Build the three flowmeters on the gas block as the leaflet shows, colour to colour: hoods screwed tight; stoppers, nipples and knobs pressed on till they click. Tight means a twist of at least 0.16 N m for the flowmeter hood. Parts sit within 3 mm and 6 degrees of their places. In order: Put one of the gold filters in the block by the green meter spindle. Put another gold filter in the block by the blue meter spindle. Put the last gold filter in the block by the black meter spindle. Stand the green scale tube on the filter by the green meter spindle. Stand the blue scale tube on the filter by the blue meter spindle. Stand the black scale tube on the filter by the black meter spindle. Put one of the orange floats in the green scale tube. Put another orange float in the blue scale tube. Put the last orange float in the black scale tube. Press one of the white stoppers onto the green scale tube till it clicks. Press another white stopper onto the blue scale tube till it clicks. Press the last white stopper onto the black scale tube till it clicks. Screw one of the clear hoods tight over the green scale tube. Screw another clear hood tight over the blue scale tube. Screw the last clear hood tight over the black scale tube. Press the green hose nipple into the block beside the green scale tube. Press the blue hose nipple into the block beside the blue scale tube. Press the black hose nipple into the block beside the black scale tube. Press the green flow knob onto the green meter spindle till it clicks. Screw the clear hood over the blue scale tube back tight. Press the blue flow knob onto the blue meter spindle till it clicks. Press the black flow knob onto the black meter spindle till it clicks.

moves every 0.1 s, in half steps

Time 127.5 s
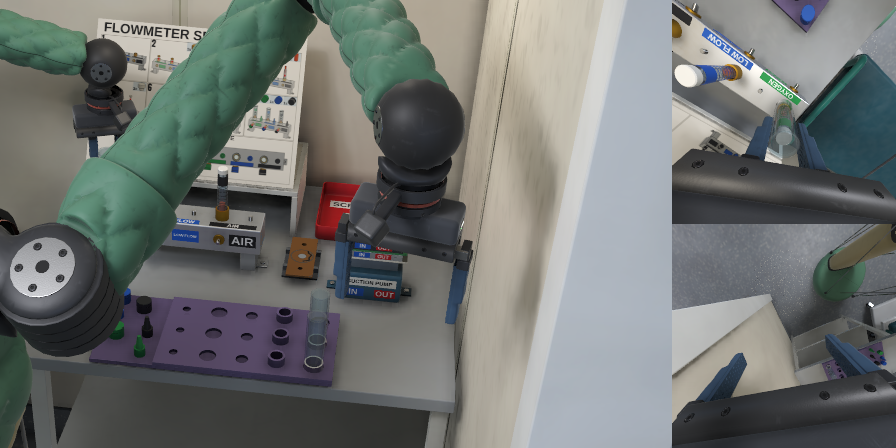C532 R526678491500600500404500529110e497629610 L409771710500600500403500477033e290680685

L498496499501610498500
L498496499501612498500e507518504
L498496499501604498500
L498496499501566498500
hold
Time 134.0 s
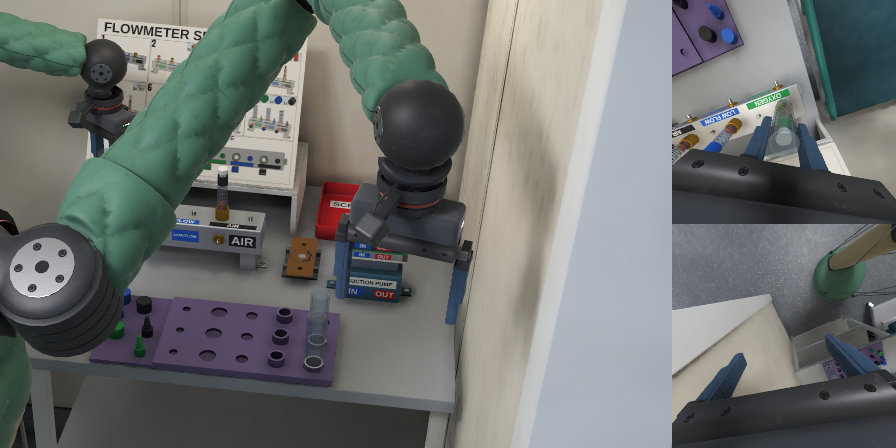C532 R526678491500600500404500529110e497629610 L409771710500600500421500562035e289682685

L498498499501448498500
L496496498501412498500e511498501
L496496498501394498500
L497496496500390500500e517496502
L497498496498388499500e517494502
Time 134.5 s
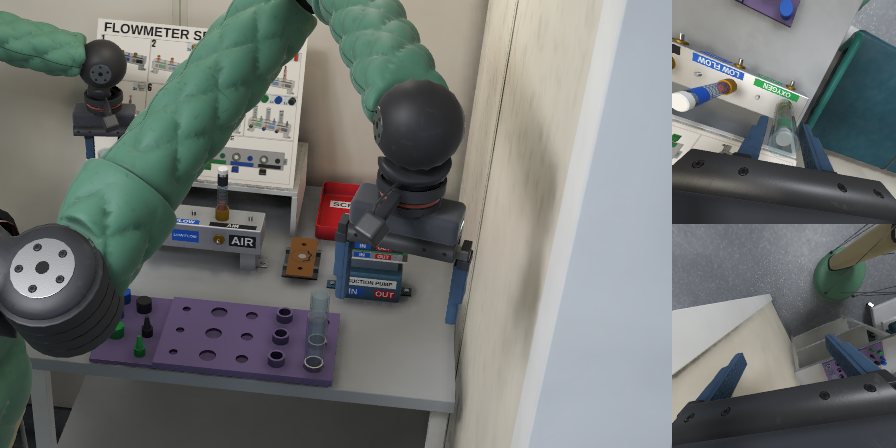C532 R526678491500600500404500529110e497629610 L409771710500600501400500492044e289681685

L498496499498386499500
L496496498500386500500e511498501
L496498498500388500500e515494501
L498498499500388500500
L498496499500386500500e515494501
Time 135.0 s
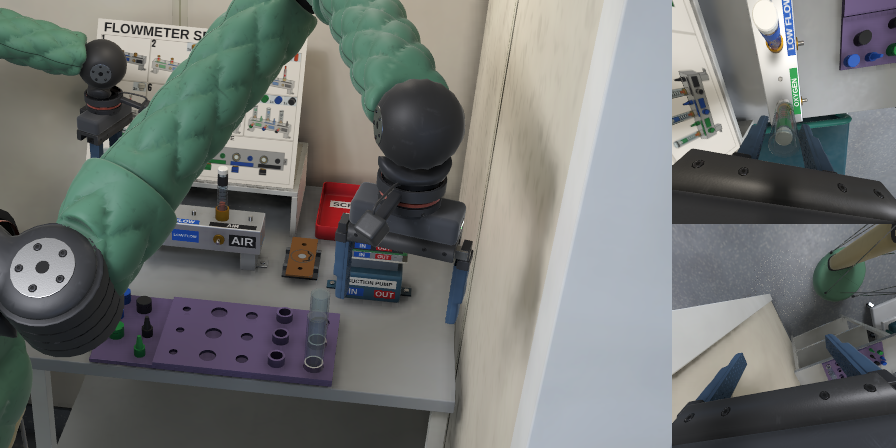C532 R526678491500600500404500529110e497629610 L409771710500600500466500406044e290677684

L496496498500386500500e515494501
L496496498501384498500e513490501
L497498496499388497500
L499496497498386499500e518490501
L498498499498386499500
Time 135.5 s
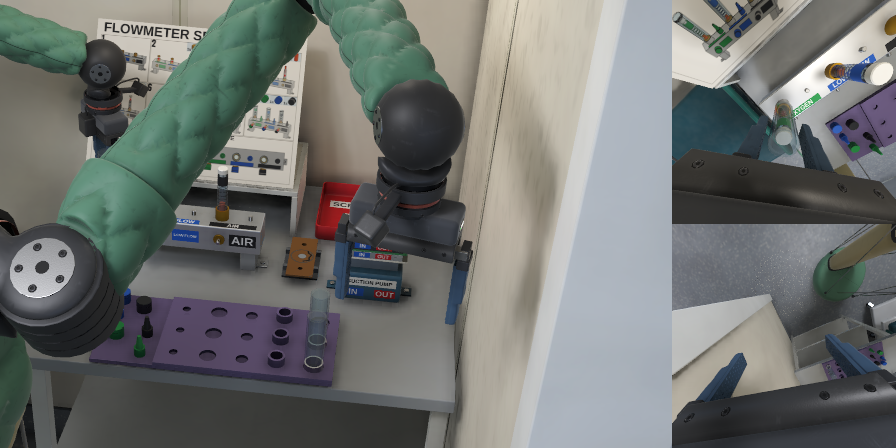C532 R526678491500600500404500529110e497629610 L409771710500600500565500424044e292673684

L498496499500384500500e522488501
L496498498500386500500
L496496498500386500500e516488500
L496498498498388499500e521488500
L498496499499388497500
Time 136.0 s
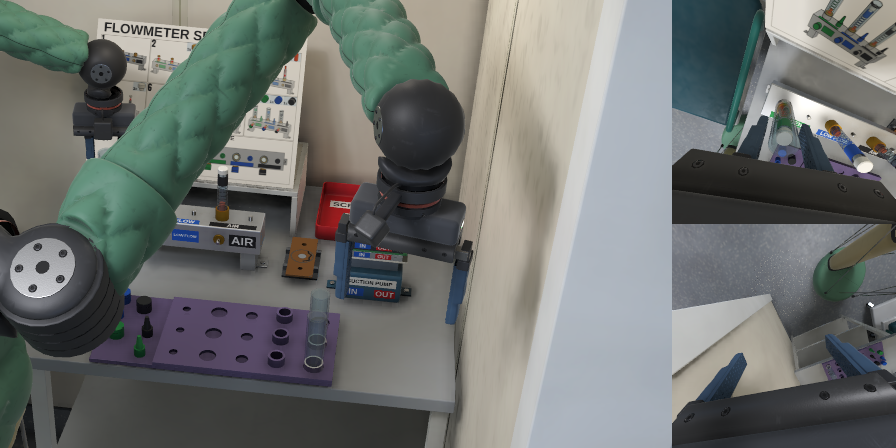C532 R526678491500600500404500529110e497629610 L409771710500600500598500519044e294667683

L498496499501386498495e519486499
L496496498500386500500
L496498498500388500495e526482498
L496498498500420500500
L498496499500464500495
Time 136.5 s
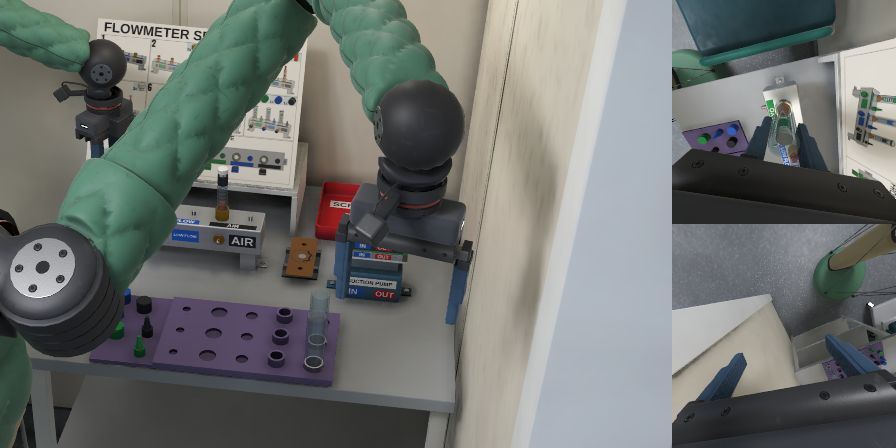C532 R526678491500600500404500529110e497629610 L409771710500600501550499586034e297661681

L498498499500524500500
L496498498500576500495e500530509
L496498498500604500504
L496498498500610500500e497536510
L496498498500610500500
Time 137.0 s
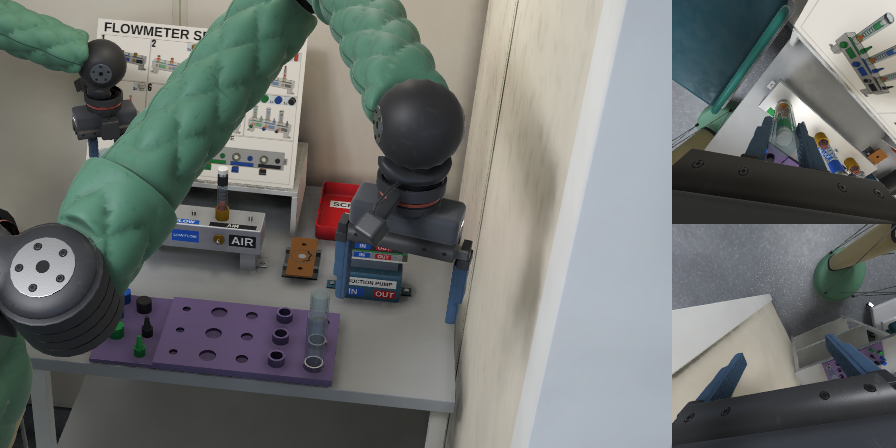C532 R526678492500600500404500529110e497629610 L409771710500600500592500540033e295665682

L498498499500610500500e502532508
L496498498500612500500
L496498498502612501500e505530507
L496498498500610500500
L496498498500610500500e503526506
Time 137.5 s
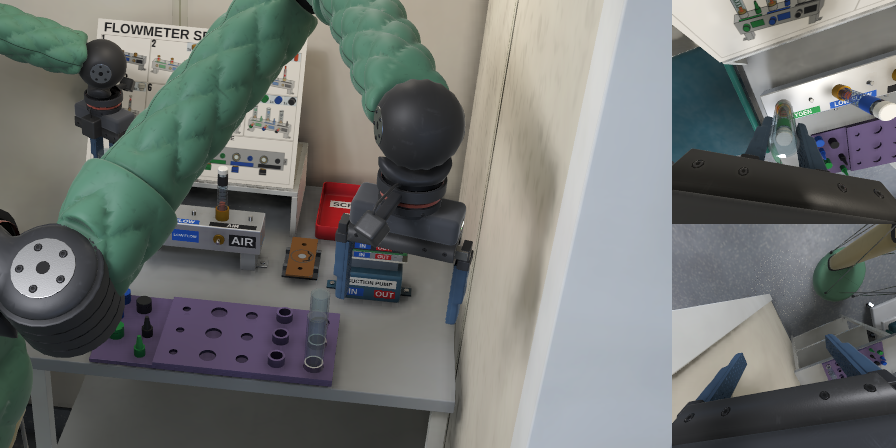C532 R526678491500600500404500529110e497629610 L409771710501600500576500435033e292672683

L496498498502610501500
L496498498502610501500e506524506
L496498498502610501500
L496498498502612501500e506524506
L496498498503612499500e504520505
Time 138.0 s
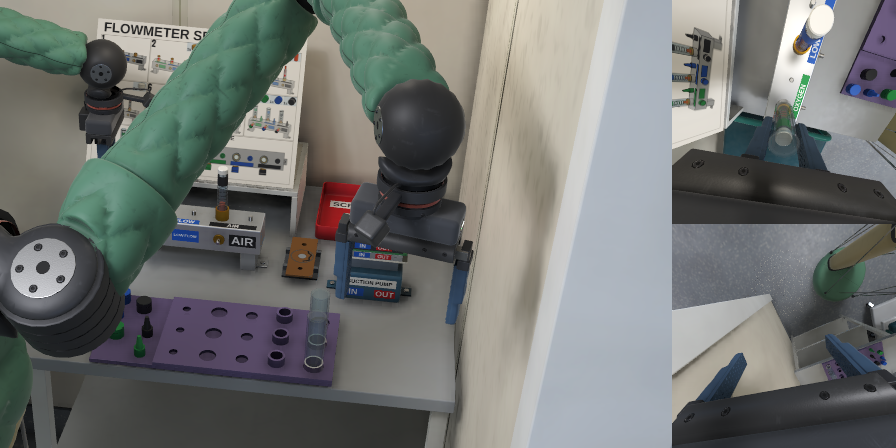C532 R526678491500600500404500529110e497629610 L409771710500600500485500401033e291676684

L498498499503610499500
L498498499503612499500e504524505
L498498499503612499500
L498498499503610499500e507518504
L498498499501610498500
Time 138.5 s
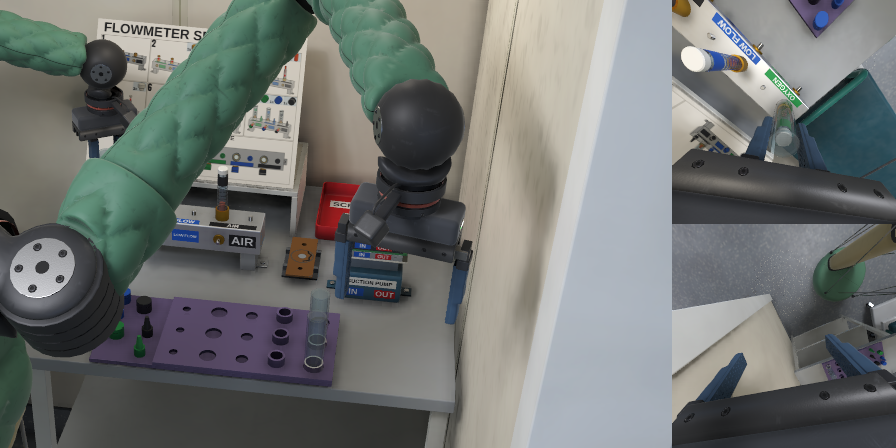C532 R526678491500600500404500529110e497629610 L409771710500600500408500462033e290680685

L498496499503612499500e507518504
L498496499501612498500
L498496499501608498500e507518504
L498496499501608498500
L498496499501578498500e505514503
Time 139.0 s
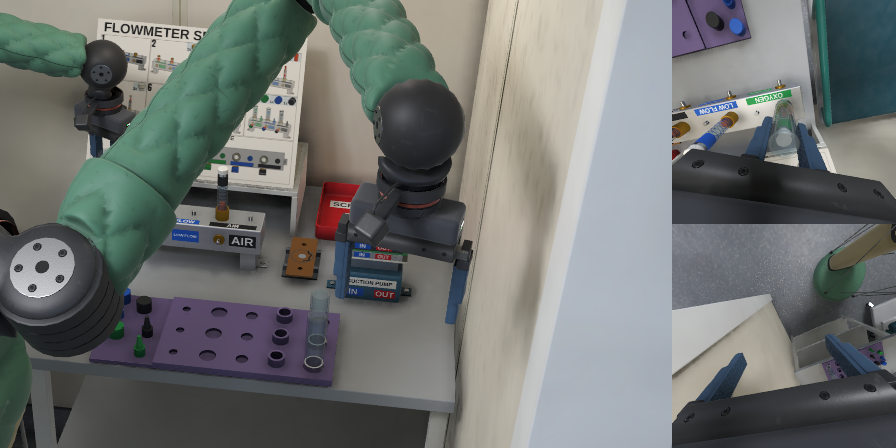C532 R526678491500600500404500529110e497629610 L409771710500600500418500557033e289683685

L498496499501536498500
hold
hold
L498496499501494498511
L498496499501484498500
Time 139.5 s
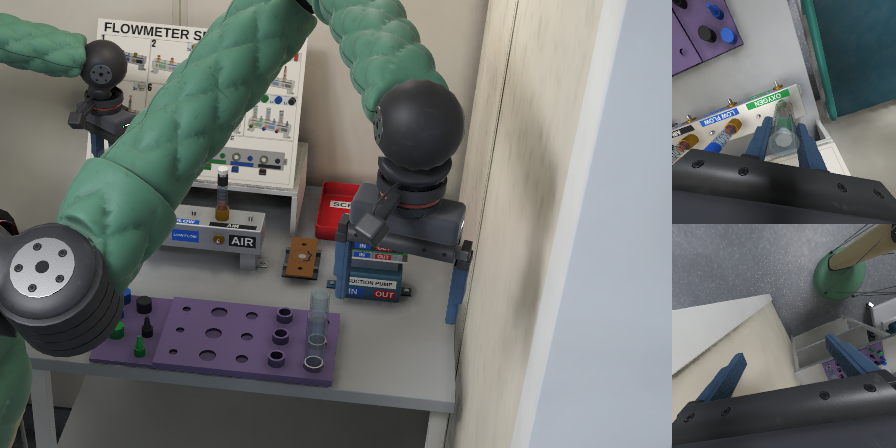C532 R526678491500600500404500529110e497629610 L409771710500600500421500561033e289683685

L498496499501448498500e506502501
L498496499501412498500
L496498498501394498500e512500502
L496498498501392498500e511494501
L496496498500392500500
